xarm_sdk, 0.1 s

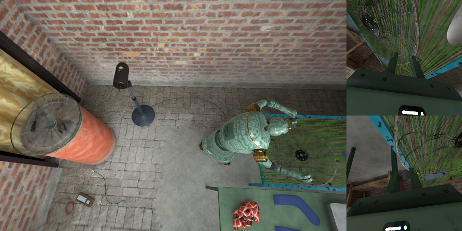R 758 -404 622, 60 -9 -79, 14 99 -1, 28. L 777 206 606, 52 -40 -76, 11 91 -40, 32. Base. Camera -528 -523 2359, -7 40 -91, 100 8 -4
right.set_servo_cartesian([758.0, -404.4, 622.2, -179.5, 37.4, 172.0])
right.set_gripper_position(218)
left.set_servo_cartesian([776.7, 206.1, 606.1, -151.9, 31.0, -171.6])
left.set_gripper_position(250)
base.move(0.0, 0.0, 0.0)

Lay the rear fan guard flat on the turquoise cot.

right.set_servo_cartesian([718.6, -382.1, 641.3, -179.9, 37.0, 171.2])
left.set_servo_cartesian([740.9, 178.8, 625.1, -157.5, 25.7, -176.8])
base.move(0.1, 0.1, 0.0)
